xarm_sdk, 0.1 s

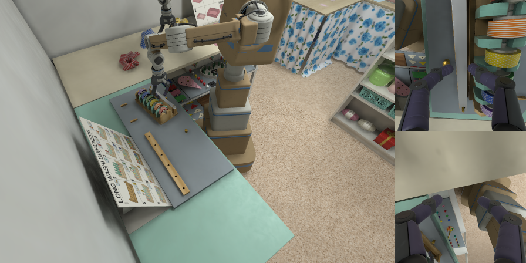R 385 -241 989, -1 0 -100, -97 -25 0, 57, tips 0 -37 146, 0 37 146. L 437 156 882, 1 2 -100, 78 63 2, 23, tips 0 21 146, 0 -19 147. Base. Camera 306 1026 1675, -5 -60 -80, -100 7 0
right.set_servo_cartesian([385.4, -241.3, 988.8, 179.8, 0.3, -75.3])
right.set_gripper_position(387)
right.move_thumb(0.0, -37.3, 145.8)
right.move_index(0.0, 36.7, 146.4)
left.set_servo_cartesian([436.8, 156.1, 882.2, 178.9, -0.2, 129.0])
left.set_gripper_position(154)
left.move_thumb(0.0, 20.7, 146.4)
left.move_index(0.0, -18.8, 146.9)
base.move(0.0, 0.0, 0.0)

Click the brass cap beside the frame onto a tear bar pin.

right.set_servo_cartesian([385.8, -241.4, 988.6, 179.7, 0.3, -75.4])
right.set_gripper_position(391)
right.move_thumb(0.0, -37.4, 145.8)
right.move_index(0.0, 37.0, 146.2)
left.set_servo_cartesian([437.1, 156.2, 882.2, 178.9, -0.2, 129.0])
left.set_gripper_position(131)
left.move_thumb(0.0, 18.2, 146.3)
left.move_index(0.0, -18.2, 146.8)
base.move(0.1, -0.1, 0.0)
